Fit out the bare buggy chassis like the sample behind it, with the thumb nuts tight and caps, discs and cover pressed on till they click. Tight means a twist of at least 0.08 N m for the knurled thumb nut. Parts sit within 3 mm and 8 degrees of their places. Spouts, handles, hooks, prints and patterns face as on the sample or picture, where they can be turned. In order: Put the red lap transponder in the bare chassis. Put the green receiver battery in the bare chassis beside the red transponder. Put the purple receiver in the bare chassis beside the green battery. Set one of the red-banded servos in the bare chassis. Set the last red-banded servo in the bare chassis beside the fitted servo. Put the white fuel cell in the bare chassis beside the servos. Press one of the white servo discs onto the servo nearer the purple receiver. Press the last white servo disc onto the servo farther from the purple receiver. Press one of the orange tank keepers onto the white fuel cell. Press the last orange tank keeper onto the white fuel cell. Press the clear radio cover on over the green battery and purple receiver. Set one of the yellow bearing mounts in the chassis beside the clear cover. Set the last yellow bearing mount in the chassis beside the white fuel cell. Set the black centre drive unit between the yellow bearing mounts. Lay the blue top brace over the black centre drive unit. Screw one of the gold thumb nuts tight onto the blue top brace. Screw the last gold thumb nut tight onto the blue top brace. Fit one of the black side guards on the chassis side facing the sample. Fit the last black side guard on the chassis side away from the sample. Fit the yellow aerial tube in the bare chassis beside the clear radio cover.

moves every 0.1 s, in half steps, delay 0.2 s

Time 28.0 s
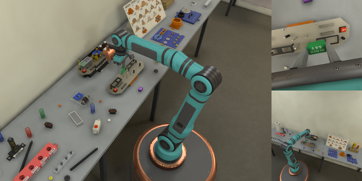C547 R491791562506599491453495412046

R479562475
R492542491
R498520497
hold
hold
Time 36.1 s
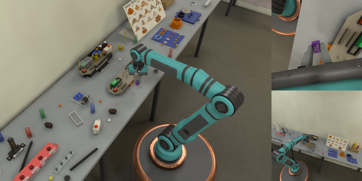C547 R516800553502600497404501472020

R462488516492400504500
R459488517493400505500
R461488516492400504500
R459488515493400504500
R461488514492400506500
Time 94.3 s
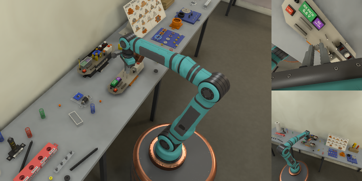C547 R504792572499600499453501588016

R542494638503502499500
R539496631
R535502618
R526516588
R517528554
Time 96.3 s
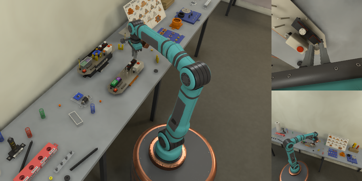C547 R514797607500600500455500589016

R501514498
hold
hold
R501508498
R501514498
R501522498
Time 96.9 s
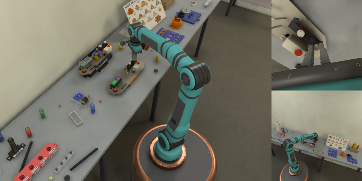C547 R514800607500600501454499589016

R501526498
R501528498
hold
R501520498
R501510498
R501502498
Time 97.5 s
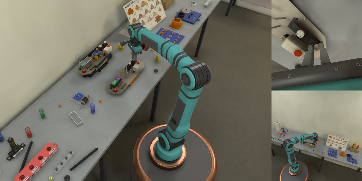C547 R514800607500600501454499589016

R501498498
R501496498
hold
hold
R501496498500500500510
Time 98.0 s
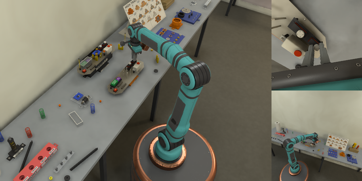C547 R514800607500600500454500589016

R501496498500500500506
hold
hold
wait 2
R502478496
R498456490
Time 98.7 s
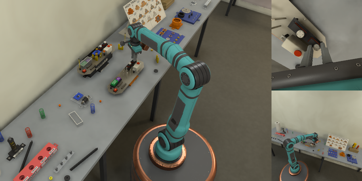C547 R514800607500600500454500589022

R484440469
R469438443500500500504
R451456412
R441478393500498500500
R433498382
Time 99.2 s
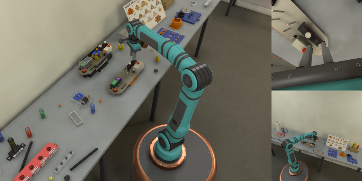C547 R509790599500600500454500589026

R431508376
R430514375499498502500
R429514374
R428514376499498502500
R428514375
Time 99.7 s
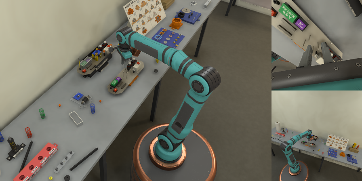C547 R495792574500600501453500588026

R429514375499498502500
R429514375
R429514375497498501500
R428514377497498501500
R429514376
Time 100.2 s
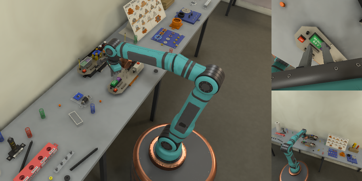C547 R480795549500600501452499588026

R430518379499498502500
R438536393
R450556413
R466566442497498501500
R482562467
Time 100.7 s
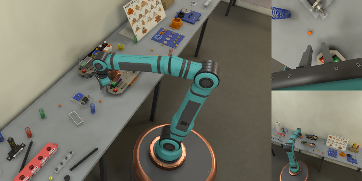C547 R465802524500600501451499587026

R494544485
hold
hold
hold
hold
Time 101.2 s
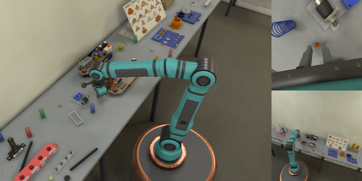C547 R463809521500600500450500587026

hold
hold
R502498501
R501498503
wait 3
R503508499
R504520498
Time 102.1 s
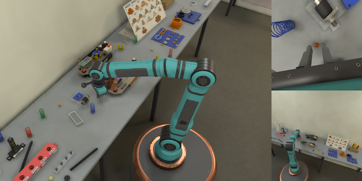C547 R463809522500600500450500587026

R504526498
R501524498
hold
R503508499
hold
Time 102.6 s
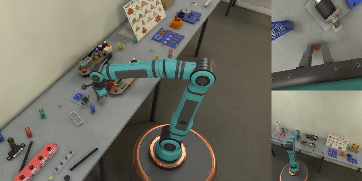C547 R463814522500600500450500587026

R503498499500500500474
hold
hold
hold
hold
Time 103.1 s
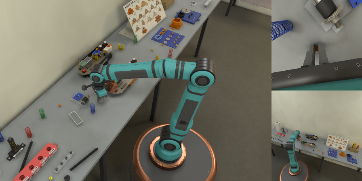C547 R464814522500600500450500587011

hold
R502480501
R504460505
R515430518502496501500
R528412532502492501500
R548410553500486500500
R562422572500482500500
R575442587500478500500
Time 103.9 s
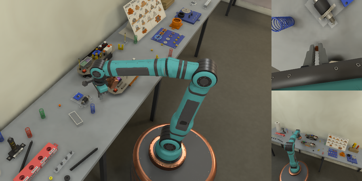C547 R466803525500600500448500585011

R580458597500476500500
R586472600501476498500
R586482602501476498500
R586488603503476500500
R587488604503474500500
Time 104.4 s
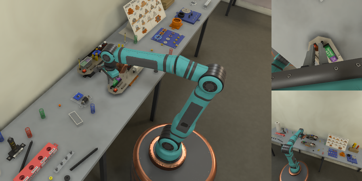C547 R481793544500600499435500576011

R589490604503474500500
R588490604501474499500
R588490604501474499500
R587490602502476499500
R579502593502478499500
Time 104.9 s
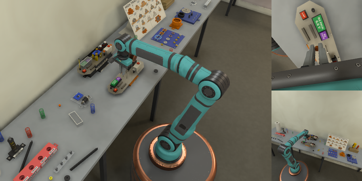C547 R501790567499600499421500561011

R569516579503480498500
R547534555
R528542532502492499500
R514534515
hold
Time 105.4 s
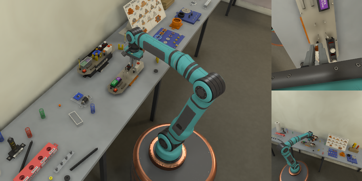C547 R513794582500600500414500551011

hold
hold
hold
R502508499
R502518499
R500522500
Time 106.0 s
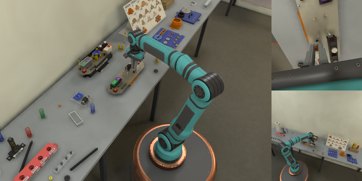C547 R514796583500600500414500551011

R502520499
R502516499
R502514499
hold
hold
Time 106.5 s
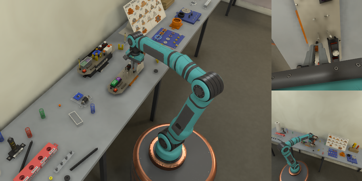C547 R514801583500600500414500551011

hold
R502510499
R502516499
R502522499
R502526499
R502528499
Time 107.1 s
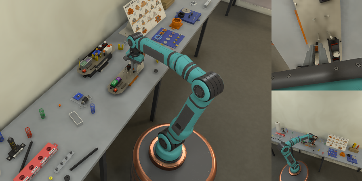C547 R514802583500600501414499551011

R502526499
R502518499
R502510499
R502502499
R502494499
R502492499
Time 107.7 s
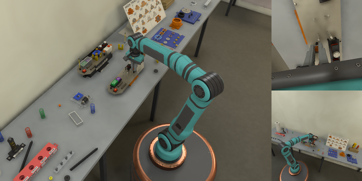C547 R514802583500600500414500551011

hold
hold
R502492499500500500510
R502492499500500500505
hold
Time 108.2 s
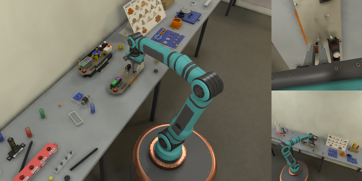C547 R514801583500600500414500551019

hold
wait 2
R502478499
R495460496
R476446482
R448446463500500500510
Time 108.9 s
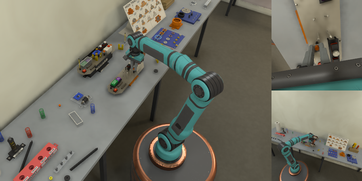C547 R513798583500600500414500551016

R419462445
R400478431
R388492424
R384496420
R382500418
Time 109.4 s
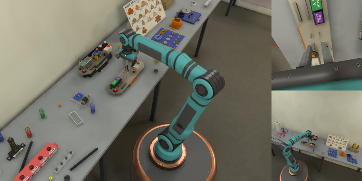C547 R497791572500600500414500551026

R381500419
R381500419
R381500419
R383500418
R384500420
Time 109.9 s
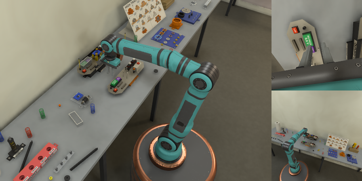C547 R473791556500600500414500551026

R382500421
R382500421
R381500419
R381500419
R382500418
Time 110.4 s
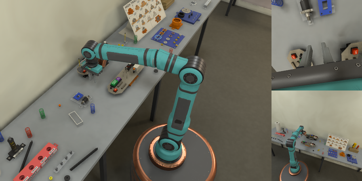C547 R448791540500600500414500551026

R381500419
R382500421
R382504421
R388518424
R397536431
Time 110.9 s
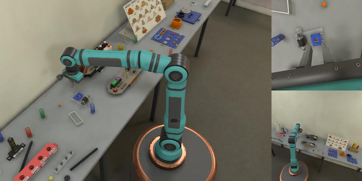C547 R423792523500600500414500551026

R419558445
R444574461
R468576477
R486566488
R495542496
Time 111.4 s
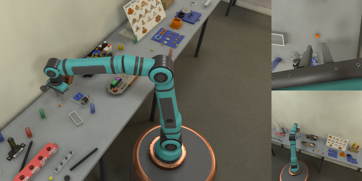C547 R407804512500600500414500551026

hold
hold
hold
hold
R503510501
R503520501
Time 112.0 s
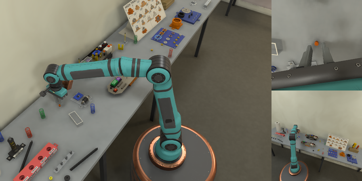C547 R406809512500600500414500551026

R503526501
R503524501
R503514501
hold
hold
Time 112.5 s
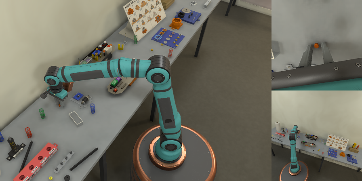C547 R406814512500600500414500551026

R501498502500500500474
hold
hold
R502498499
hold
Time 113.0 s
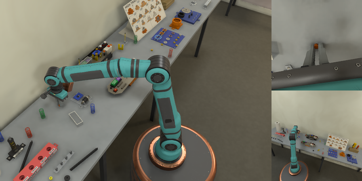C547 R406814512500600500414500551011

hold
R503480501
R506458503
R520428514
R538410526
R561412545
R581424559
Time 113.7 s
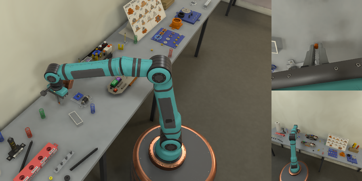C547 R410803514500600500414500551011

R595446572
R604462578
R608478581502500499500
R610486582
R610492582
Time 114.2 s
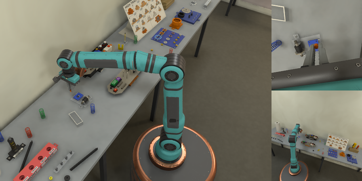C547 R427794528500600499414500551011

R610492582
R609492580
R609492580
R609492580
R610492582
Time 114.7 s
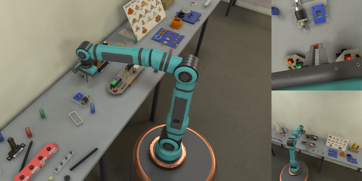C547 R450793545500600499414500551011

R610492582
R610494582
R610492582
R610492582
R610492582
